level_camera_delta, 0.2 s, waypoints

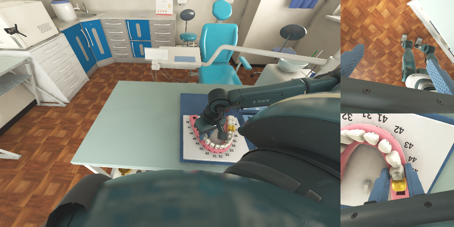R 152 476 294, 0 100 0, -92 0 -39, 27. L -444 69 47, 0 100 0, 86 0 50, 110. Base. Head -30 48. Camera 539, 0 74 67, 100 0 0

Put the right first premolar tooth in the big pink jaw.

R500501500500500500505 B500500500 E501500
